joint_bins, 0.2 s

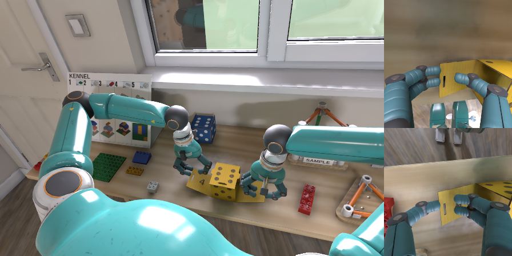R joints 122 67 -90 126 94 -68 -12, 419 -96 35, 0 14 -99, -11 98 14, 23, tips 0 -22 131, 12 18 130, -12 18 131. L joints 112 71 -79 125 -88 74 -4, 433 125 32, 2 -14 -99, 12 -98 14, 23, tips 0 19 130, 12 -20 132, -12 -20 132. Torso joints 327. Base. Camera -35 -165 659, 68 40 -61, 43 -90 -12

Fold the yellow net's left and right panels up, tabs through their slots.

123 141 139 130 142 143 113 13 128 129 127 128 128 128 128 128 128 123 140 139 132 138 110 118 38 128 128 128 128 129 128 128 128 128 128 128 128 128
